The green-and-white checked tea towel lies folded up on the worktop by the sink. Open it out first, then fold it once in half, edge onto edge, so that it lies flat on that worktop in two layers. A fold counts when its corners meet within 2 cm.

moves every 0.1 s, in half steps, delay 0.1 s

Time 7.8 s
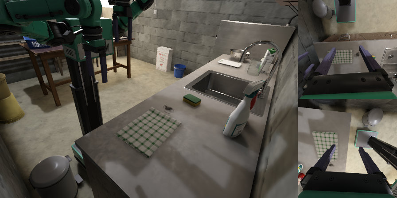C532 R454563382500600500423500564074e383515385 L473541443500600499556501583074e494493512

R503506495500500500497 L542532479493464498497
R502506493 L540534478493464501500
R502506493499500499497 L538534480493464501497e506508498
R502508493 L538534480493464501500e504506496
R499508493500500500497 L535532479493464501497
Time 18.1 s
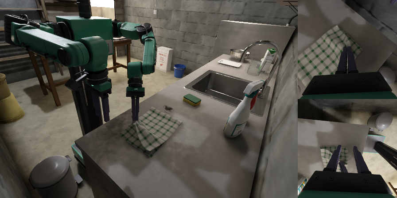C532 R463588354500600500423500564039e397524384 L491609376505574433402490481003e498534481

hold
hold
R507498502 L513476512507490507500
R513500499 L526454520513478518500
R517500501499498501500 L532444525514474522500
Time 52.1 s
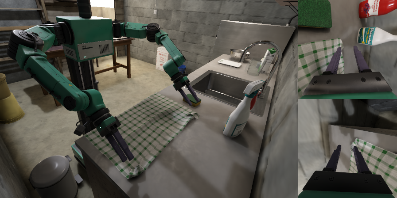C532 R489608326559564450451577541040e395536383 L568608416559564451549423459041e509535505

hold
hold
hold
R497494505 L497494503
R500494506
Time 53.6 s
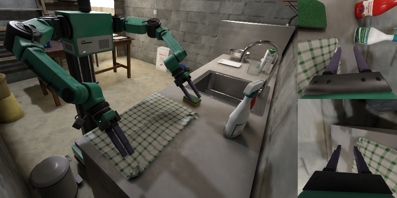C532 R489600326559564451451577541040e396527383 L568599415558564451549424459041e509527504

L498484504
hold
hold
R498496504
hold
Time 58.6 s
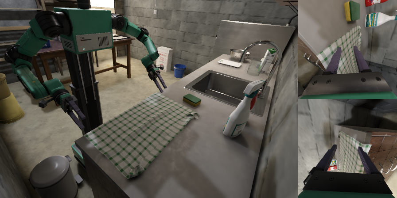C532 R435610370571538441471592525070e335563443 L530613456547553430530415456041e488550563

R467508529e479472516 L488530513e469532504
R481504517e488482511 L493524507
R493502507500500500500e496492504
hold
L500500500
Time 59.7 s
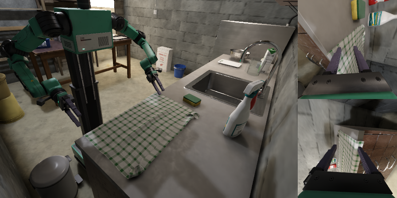C532 R430611374571537440472593524070e332558444 L528618458547553429529415456041e484555564

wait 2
L499500501
L499502501
Le492510499
L499502499
hold
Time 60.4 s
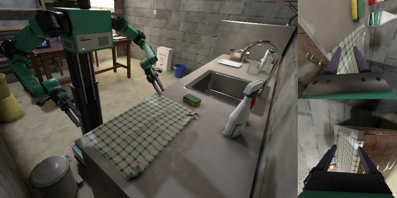C532 R430611374571537440472593524070e332559444 L528618458547553429529415456040e483556564

L499502501
hold
hold
L490502509
R500498500 L479502516e478504514
L475502520e468506518
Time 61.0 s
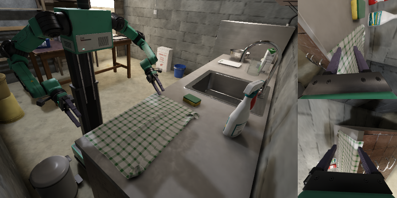C532 R430611374571538440472593524070e332559444 L527618458547553429529415456040e481556565

L476498521500498500505e465506518
L476484518e469498519
L476468518500500500521e469490522
L467466526493502495500e443492532
L458474540486500491509e413494537
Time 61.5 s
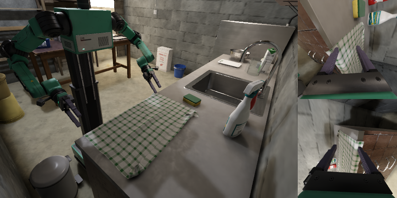C532 R431611374571538440471593524070e332559444 L520614464548551429528414457061e470555571

L458482546481500487500e405494531
L465488542480500486500
L481494527485498489500
hold
L500500500
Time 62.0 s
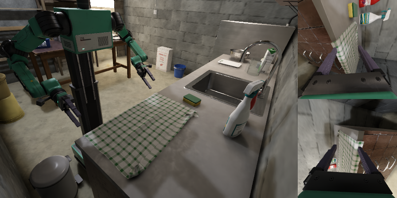C532 R430611374571537440472593524070e332558444 L512611473552537423521407469070e454554576

hold
hold
R498532504500500500503 L493528501500500500503
R497564505500500500506 L489556502500500500506
R506570498 L496560496
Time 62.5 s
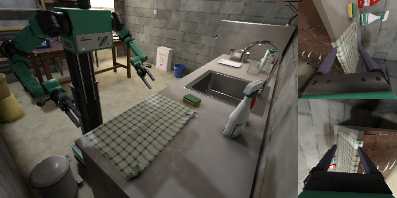C532 R430618375571537440472593524076e333560442 L511617473552537423521407469076e453557575

R518560487 L509546486
R528538478 L524528479
R534516472 L533512474
R533502474 L534500472
R525496480500500500496 L531494475500500500496
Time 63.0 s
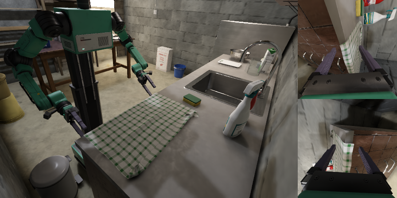C532 R436627370571537440472593524076e340568436 L516624468552537423521407469076e459563569

R512490489 L518490487
R501486499500500500488 L503488497500500500488
R491488508 L494490505
R485490510500500500492 L493494507500500500492e507492505
R484492512 L495498507e508494503
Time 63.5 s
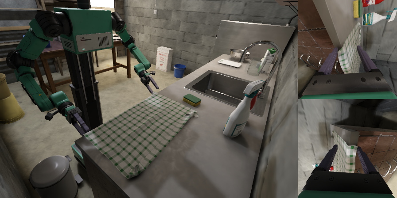C532 R438624369571537440472593524056e340568437 L518622465551537423521407469056e461563569

R487494512500500500490 L502500509501500499490
R490492509 L496502504
R491492508500500500492 L494500505500500500492
R493492507 L494500505
R496490504500500500488 L496498504500500500488
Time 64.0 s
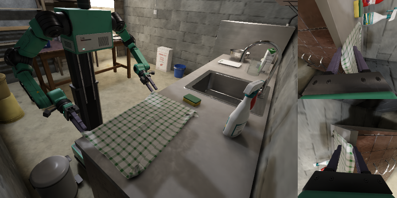C532 R435623371571538440471593524038e337566439 L518622467552538423521407469038e462562570

R500492500 L499496501
R504496496500500500484 L500494503500500500484
R503502497 L498500504
R499508501500500500490 L497508505500500500490
R496510504 L497510505
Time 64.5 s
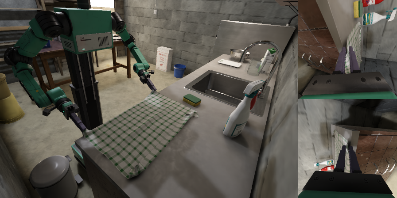C532 R435622371571538440471593525002e337566439 L518622468552538423521407469002e462561570

R496508504 L497506503
R497502503 L497502503
R500494500 L499496501
R504476496505500506500 L503478497507496505500
R509460492511500512500 L506460495514492509500
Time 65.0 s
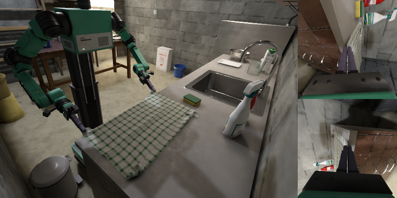C532 R435621371570540441470592526002e337566440 L518621468552540424523408467002e460562570

R510454491512500513500e512516529 L506454495515492511500e447520491
R509460492509500513500e516518521 L504458496514494509500e458522486
R504476496505500509500 L504474499508496506500
hold
hold
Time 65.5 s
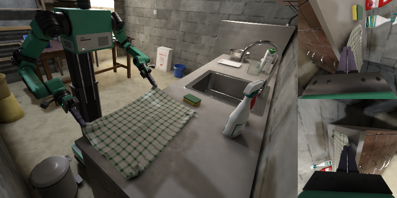C532 R437614369566550444462587532002e340569444 L519613467552550431530413460002e451566569

hold
hold
hold
hold
R510494491509500510500 L510494491509492508500
R521486481517500519500 L521488481519486518500
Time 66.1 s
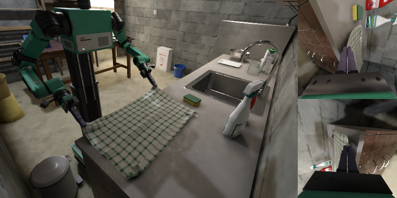C532 R439613368564555446458584535002e341570444 L520612466553555435535416458002e449568566

R524480476521500524500 L527480479523482523500
R524476476521500524500 L525476480526482523500
R521468479521500527500 L522470483526482523500
R518460484521500527500 L519460486524484524500
R511448488521500527500 L513448491524488524500e598512432
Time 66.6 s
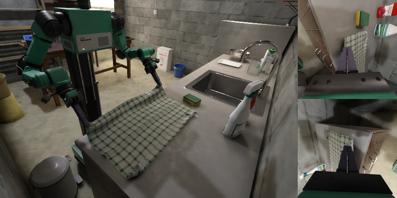C532 R444606363551575457443566548002e354577427 L526605461548575454555434450002e458582546

R506436492524500527500 L507438496524490527500e620486445
R497422497524500527500 L501424501524494527500e632460456
R491408502521500527500e549448398 L495410507523498525500e631440458
R487402503518498524500e535424397 L492402509520500525500e620426461
R486398502519498521500e528408405 L491398508517502522500e606414465
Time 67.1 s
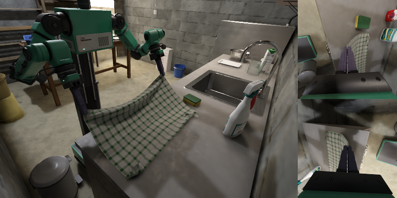C532 R444582361529592474429539559002e367566401 L527582460530592475571461441002e489571533

R486396502516500518500e527404422 L490396506514502519500e597388483
R489396502512500513500e526408439 L493396507512500516500e585368500
R491396502508500509500e524416455 L495398510508500512500e562370507
R493394504504500504500e518418466 L494398511504500507500e539384508
R485396513499500499500e497420479 L486398515499500501500e523402514
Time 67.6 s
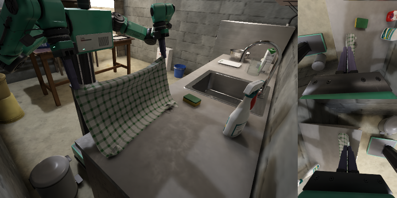C532 R442558361520596482426527562002e373542386 L526557461522596483573472438002e509540532

R475400520496500493500e477428489 L476400521493500495500e507416520
R463406530494500490500e460440500 L461406532491502492500e501432531
R454412538492500488500e456448507 L452414540491502492500e491440535
R445426549492500491500e449456515 L443428548495500494500e486446542
R440440553496498496500e445460522 L439442552496500496500e480448544
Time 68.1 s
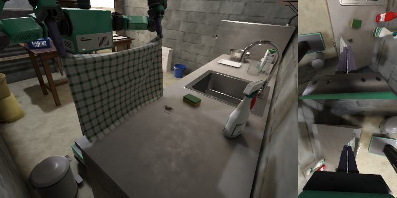C532 R432534369528593476429537560002e362526386 L516534470528593477571463440002e508521541

R445462549e447468525 L443462548e479462540
R454478538 L454480538e484480533
R476492521500500500500 L475492523e490490516
R494498508
hold
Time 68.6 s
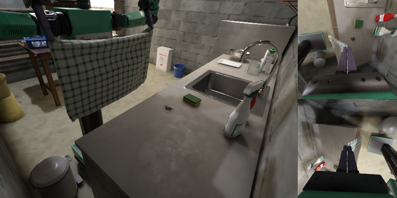C532 R422529378528593475429538560002e352521391 L506528478529593476571462441002e505516548

hold
R499498501
hold
R494496505 L493498507
R494496505 L493498507
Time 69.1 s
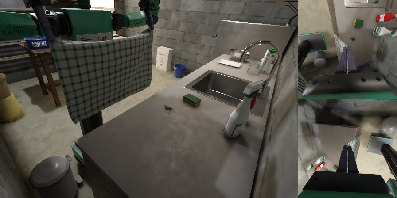C532 R422528377528593475429538560002e352521391 L506528478529593476571462440002e505516548

hold
hold
hold
hold
hold
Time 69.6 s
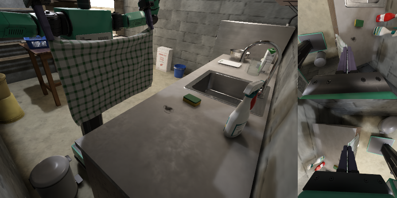C532 R422528377528593476429537560002e352521391 L506528478529593476571463440002e504516548

L498498504
hold
hold
hold
hold
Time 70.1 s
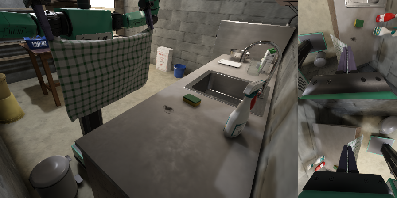C532 R422528377528593475429538560002e352521391 L506528478529593476571462440002e504516548

hold
hold
hold
hold
hold
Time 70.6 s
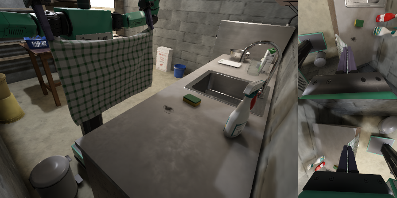C532 R422528377528593476429538560002e352521391 L506528478529593476571462440002e504516548

hold
hold
hold
hold
hold
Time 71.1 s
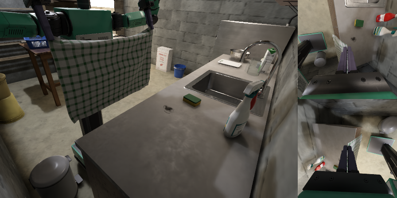C532 R422528377528593476429538560002e352521391 L506528478529593476571462440002e504516548

hold
hold
hold
hold
hold
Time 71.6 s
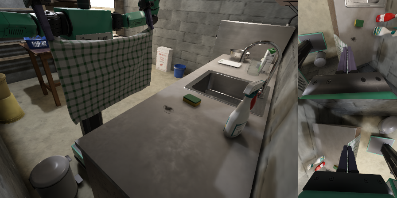C532 R422528377528593475429538560002e352521391 L506528478529593476571462440002e504516548

hold
hold
hold
hold
hold
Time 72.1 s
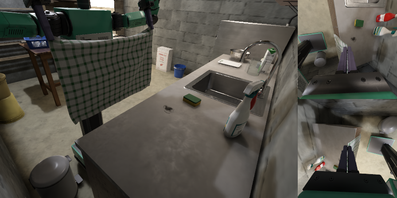C532 R422528377528593475429538560002e352521391 L506528478529593476571462440002e504516548

hold
hold
hold
hold
R500530500 L501530499
R504564496 L504564496
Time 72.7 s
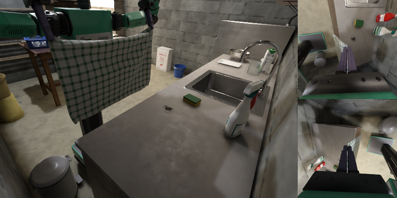C532 R422529377529593475429538560002e349520393 L506529478529593476571462440002e504517549

R510586491 L512586492
R518594487 L519594488
R527598479 L527596479
R536596471 L536594471
R548586460497500497500 L546584462497500497500
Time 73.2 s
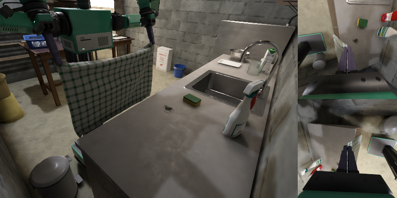C532 R427553373528593476429537560002e343518399 L511553474528593476571463440002e501523555

R557574452495500494500 L557574452496500496500
R563564447493500493500 L566562447493500493500
R569554442492500491500 L570552443491500490500
R573546441491500490500 L573544441489500488500e519512462
R576540438489500488500 L576540438489500488500
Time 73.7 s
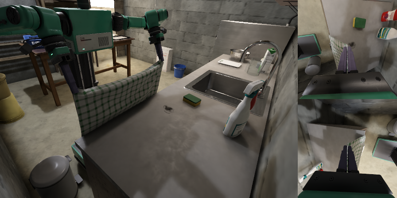C532 R443571359533590472431543558002e355528389 L527571460533590472569457442002e505528547

R578536437489502488500e564540476 L579534435491500490500
R578534434491502490500e569534479 L579532435491500490500
R578530434489500491500 L581528434492498488500
R579526435489500491500 L582526436492498488500
R581524434491500490500 L582522436491500490500
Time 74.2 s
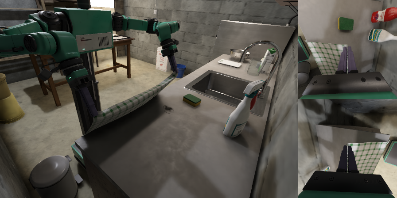C532 R466581340541585466435553554002e373538384 L550581441541585466565447445002e510532532

R581522434492500491500 L581520434492500491500
R582520433492502491500 L581520434492500491500
R581518434491502492500 L581518434492500491500
R572516439491500492500 L575516439492500491500
R564512446491500492500 L566512447492498491500
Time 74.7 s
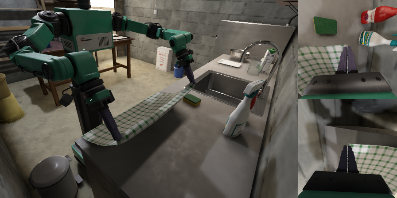C532 R487588323546580462439560551002e398541385 L571588423545580461561440448002e510536511

R545508463 L545506463495498491500
R509502495 L510500494499498496500
R470494524500502500500 L473492524500500500500
R437490550503500503500 L440488550503500503500
R419492566503500503500 L421490565
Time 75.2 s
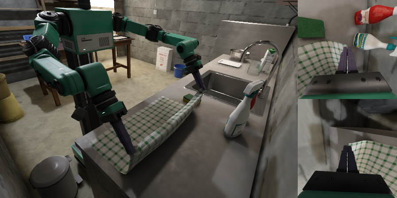C532 R490589320547579460440562551002e397542385 L574589422548578460560438449002e510537512

R416504571 L415504570
R419520569 L419520569
R425536563501500499500 L425536563499500501500
R433546557499500496500 L433544557497500500500
R446542545 L446542545497500497500
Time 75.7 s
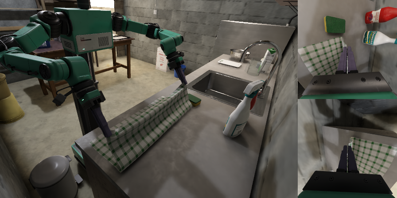C532 R469594338547578459440562551002e370542386 L553594439548578460560438450002e508538535

R461532532497498497500 L461532532497500497500
R481518517 L481518517
L494506505499500499500
hold
hold
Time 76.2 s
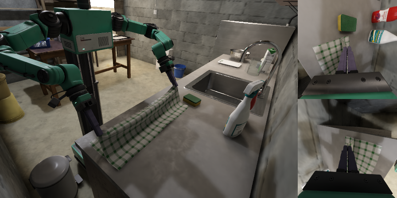C532 R462600344549577459441564549002e365541387 L546599444549577459559436451002e507538540

hold
hold
R499496501 L501496501
hold
R500498500
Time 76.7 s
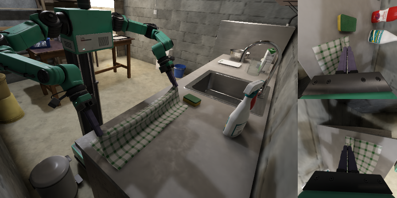C532 R463599343549577459441564549002e365541387 L547599444549577459559436451002e507538540

hold
hold
hold
hold
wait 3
L499498501e497514497
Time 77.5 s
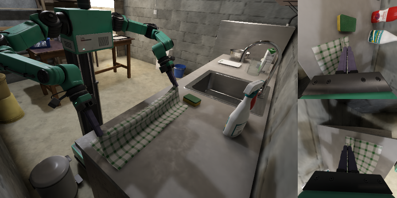C532 R463599343549577459441564549002e365541387 L547599444549577459559436451002e507538540

R499498501 Le492530499
Le489538499
Le486542499
Le485544498
Le482544497
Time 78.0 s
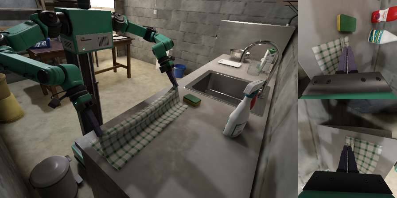C532 R463599343549577459441564549002e365541387 L547599444549577459559436451002e504548540

Le479546494
Le476550491
Le474552488
Le470554484
Le466554479
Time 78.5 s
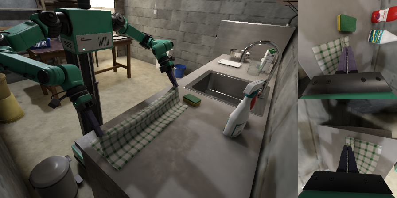C532 R463599343549577459441564549002e365541387 L547599444549577458559436451002e497561539

R490506509496502496500 L491506511498498494500
R473518521491502490500 L476518524492498488500
R460528533488500487500 L464528535490500485500
R455536540488500487500 L457536538488500487500
R458542537492500491500 L458542534491500490500
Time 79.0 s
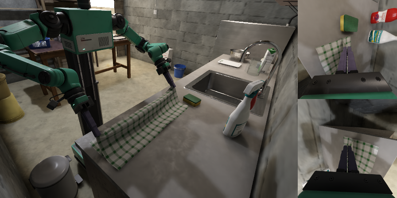C532 R457604348554570454446571545002e357537390 L541604449555571455554429455002e489564548

R466546530496500496500 L466546528
R475546523 L473546521499500499500
R478542517499500499500 L478542517e475510514
R481534514 L482536516e478512511
R485528513500500500500 L484526506500502500500e460532500
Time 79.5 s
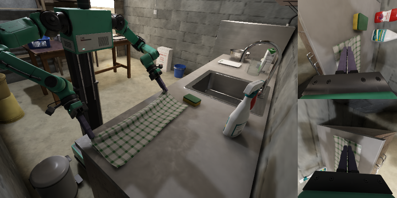C532 R449616354557567452449574543002e354537391 L534616455557567452551426457002e482566555

R488524511 L488522508e410568483
R493516507 L495518512500498500500e413558483
Le458524492
hold
hold
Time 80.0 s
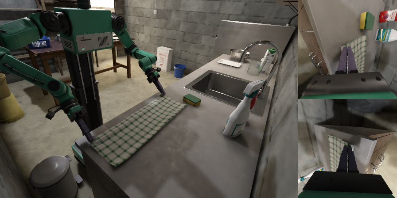C532 R447621356557567452449574543002e354539391 L532620457557567452551426457002e469575552

L500498503
hold
hold
R499498501
hold
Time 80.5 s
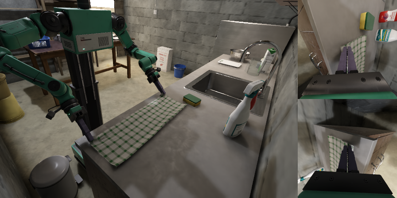C532 R448621356557567452449574543002e354539391 L532620457557567452552426457002e469575553

hold
R500498503500500500514 L500500503500500500514
hold
R499498501 L499498501
hold
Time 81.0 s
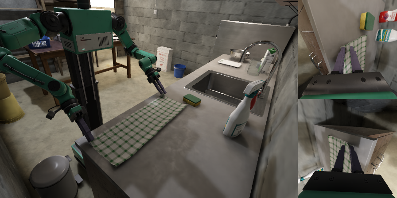C532 R448621356556567452449574543016e354539391 L532620457557567452552426457016e469575553

R496498504 L497496503
R482492516503500503500 L482492516503500503500
R467482529507500507512 L466482528507500507512
R461466534511500512500 L460466533511500512500
R464450532512500516524 L464450532513500515524
R473436521514500519500 L475438523517500519500
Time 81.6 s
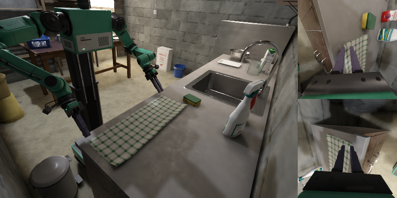C532 R441616361552573456444568547036e350529393 L525615462552573456556432453039e469572557

R485428513520500522500 L485430513520500525500
R495428507524500527500 L493430507522500528500
R500436503525500528500 L497436503524500530500e578492437
R506446498527498530500 L503446497525500531500e586476432
R510454494527498530500 L510456494525500531500e587462429
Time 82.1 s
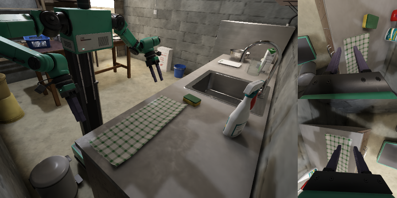C532 R438599364533590471432544559040e351528392 L522598465533590472569456442040e486569545

R516466488525500528500 L516466488525500528500e574460427
R521478487521500527500 L519476486523500525500e557464431
R513488494512500516500 L512486489513500518500e532476455
R503494500504500507500 Le510492484
L497496505
